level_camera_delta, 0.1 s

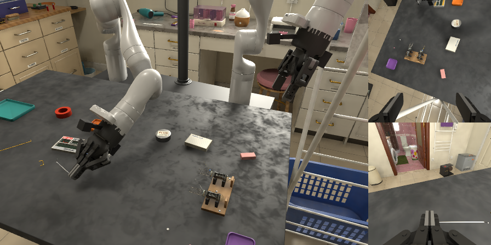R -275 492 503, -57 48 -66, -76 0 65, 0. L 243 294 581, -37 92 -16, 6 19 98, 85. Camera 536, 0 56 83, 100 -1 0

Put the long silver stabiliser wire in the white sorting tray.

R493490533509493493501 L500500500
